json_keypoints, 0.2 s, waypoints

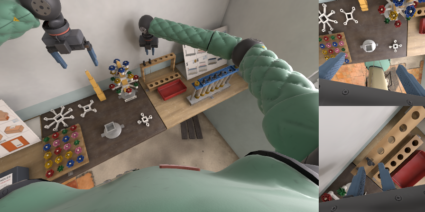R 914 -35 248, 20 -5 -98, -21 -98 0, 28. L 588 255 470, 0 0 -100, 0 -100 0, 110. Base. Camera 136 -3 840, 52 -6 -85, -12 -99 0
{"right": {"points": [890.2, -29.9, 365.5, 919.0, -11.8, 247.9, 908.9, -59.2, 248.1]}, "left": {"points": [588.7, 254.9, 590.1, 588.4, 189.6, 470.3, 588.3, 319.6, 470.0]}, "base": [0.0, 0.0, 0.000]}

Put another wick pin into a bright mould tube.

{"right": {"points": [893.2, -18.5, 341.3, 924.0, -2.6, 223.9, 911.0, -49.2, 224.2]}, "left": {"points": [588.4, 254.2, 590.5, 588.1, 188.9, 470.7, 588.1, 318.9, 470.3]}, "base": [0.0, 0.1, 0.000]}
